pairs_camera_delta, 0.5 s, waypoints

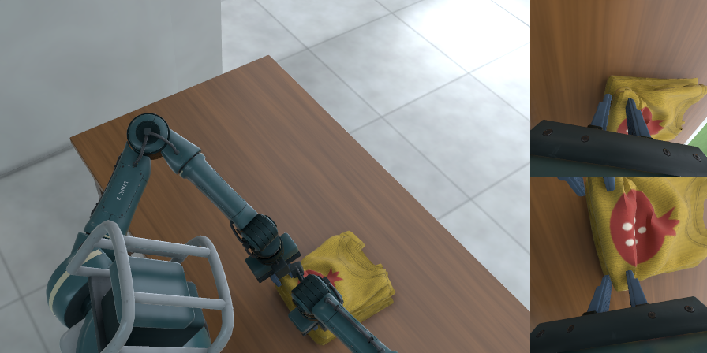R 121 317 1365, 15 44 89, 78 -60 16, 26. L 42 232 1430, 26 56 79, 83 -54 11, 26. Base. Camera 2132, 4 -63 -78

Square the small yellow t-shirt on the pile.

R: position x=-12 y=+4 z=-8 rotation rx=-1.8 ry=-2.1 rz=+1.6 grip=+4 | L: position x=-12 y=+3 z=-9 rotation rx=-1.4 ry=-1.1 rz=+2.6 grip=+4 | base forward=+0 left=+0 turn_left=+0.0
